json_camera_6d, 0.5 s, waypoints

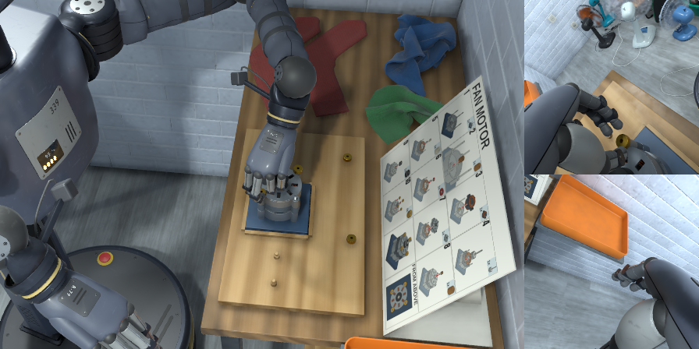R -196 213 821, 0 63 78, 92 30 -24, 96, tips 15 -12 123, 21 106 124, 4 106 125, -13 107 122, -28 104 102. L -1 22 1168, 0 63 78, 43 -70 56, 20, tips 15 -29 124, 24 -64 125, 6 -64 125, -10 -40 66, -21 -39 59. Camera 1049, 0 -63 -78
{"right": {"position": [-0.196, 0.213, 0.821], "rotation": [0.382, -0.717, 0.583, 0.924, 0.296, -0.240], "gripper": 0.096, "thumb": [0.015, -0.012, 0.123], "index": [0.021, 0.106, 0.124], "middle": [0.004, 0.106, 0.125], "ring": [-0.013, 0.107, 0.122], "little": [-0.028, 0.104, 0.102]}, "left": {"position": [-0.001, 0.022, 1.168], "rotation": [-0.902, -0.335, 0.273, 0.432, -0.703, 0.565], "gripper": 0.020, "thumb": [0.015, -0.029, 0.124], "index": [0.024, -0.064, 0.125], "middle": [0.006, -0.064, 0.125], "ring": [-0.010, -0.040, 0.066], "little": [-0.021, -0.039, 0.059]}}

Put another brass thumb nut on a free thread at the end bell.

{"right": {"position": [-0.196, 0.213, 0.822], "rotation": [0.380, -0.718, 0.584, 0.925, 0.295, -0.240], "gripper": 0.096, "thumb": [0.015, -0.012, 0.123], "index": [0.021, 0.106, 0.124], "middle": [0.004, 0.106, 0.125], "ring": [-0.013, 0.107, 0.122], "little": [-0.028, 0.104, 0.102]}, "left": {"position": [0.004, -0.001, 1.139], "rotation": [-0.901, -0.336, 0.274, 0.433, -0.703, 0.565], "gripper": 0.029, "thumb": [0.015, -0.025, 0.124], "index": [0.024, -0.069, 0.125], "middle": [0.006, -0.068, 0.125], "ring": [-0.010, -0.040, 0.066], "little": [-0.021, -0.039, 0.059]}}
